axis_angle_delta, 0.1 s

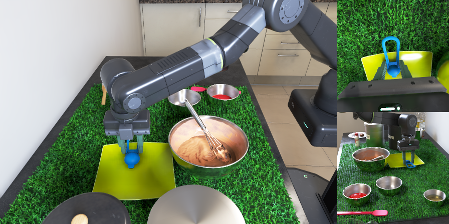R 734 266 41, 0 -8 -100, -100 -9 0, 36. Camera 588 759 509, 7 -82 -57, -100 -7 -2

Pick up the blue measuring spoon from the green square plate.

position: 0.0 0.0 0.0; rotation: -0.13 -0.69 0.71 0.2; gripper: 5.7
